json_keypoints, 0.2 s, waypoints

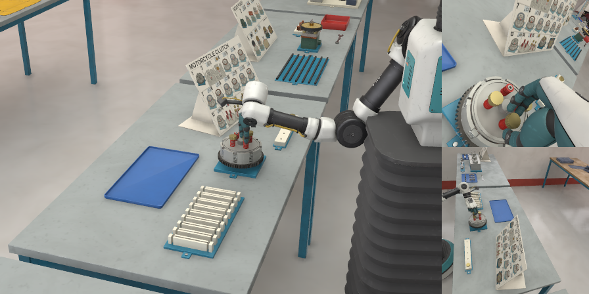R 503 -290 127, 0 1 -100, 14 -99 -1, 25, tips 14 25 124, 25 65 125, 6 66 126, -10 43 56, -22 42 51. Base. Camera 482 1543 1054, 5 -88 -47, -100 -6 1
{"arm": {"points": [503.1, -291.2, 247.0, 499.4, -268.1, 127.2, 505.7, -312.9, 126.9], "thumb": [14.3, 25.4, 124.4], "index": [24.6, 65.0, 125.5], "middle": [6.3, 66.3, 125.7], "ring": [-10.1, 43.2, 55.8], "little": [-21.8, 41.7, 50.8]}, "base": [0.0, 0.0, 0.000]}

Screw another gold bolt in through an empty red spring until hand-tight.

{"arm": {"points": [501.0, -289.5, 247.4, 486.7, -271.6, 127.3, 515.9, -307.7, 127.5], "thumb": [14.4, 25.1, 124.4], "index": [24.5, 65.2, 125.5], "middle": [6.2, 66.8, 125.8], "ring": [-10.2, 43.5, 55.6], "little": [-21.0, 40.9, 51.4]}, "base": [-0.2, 0.0, 0.000]}
